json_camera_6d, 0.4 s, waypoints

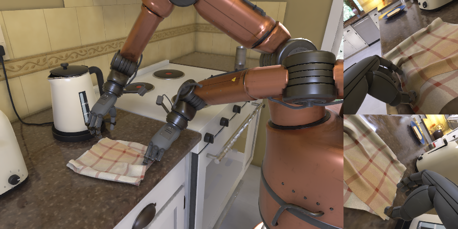R -206 51 784, -6 89 46, -54 36 -77, 44, tips 12 11 104, 18 67 105, 3 67 105, -11 68 102. L -60 124 727, -35 77 53, 42 -38 83, 27, tips 13 -13 103, 12 -68 105, 5 -37 62, -8 -34 56. Camera 1353, 0 -90 -43
{"right": {"position": [-0.206, 0.051, 0.784], "rotation": [0.842, 0.294, -0.453, -0.536, 0.356, -0.765], "gripper": 0.044, "thumb": [0.012, 0.011, 0.104], "index": [0.018, 0.067, 0.105], "middle": [0.003, 0.067, 0.105], "ring": [-0.011, 0.068, 0.102]}, "left": {"position": [-0.060, 0.124, 0.727], "rotation": [-0.838, -0.513, 0.186, 0.415, -0.379, 0.827], "gripper": 0.027, "thumb": [0.013, -0.013, 0.103], "index": [0.012, -0.068, 0.105], "middle": [0.005, -0.037, 0.062], "ring": [-0.008, -0.034, 0.056]}}

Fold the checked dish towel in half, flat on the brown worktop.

{"right": {"position": [-0.207, 0.051, 0.784], "rotation": [0.842, 0.293, -0.454, -0.536, 0.356, -0.765], "gripper": 0.044, "thumb": [0.012, 0.010, 0.104], "index": [0.018, 0.067, 0.105], "middle": [0.003, 0.068, 0.105], "ring": [-0.011, 0.068, 0.102]}, "left": {"position": [-0.056, 0.126, 0.735], "rotation": [-0.840, -0.507, 0.193, 0.418, -0.378, 0.826], "gripper": 0.000, "thumb": [0.014, -0.033, 0.100], "index": [0.015, -0.047, 0.101], "middle": [0.005, -0.037, 0.060], "ring": [-0.008, -0.034, 0.052]}}
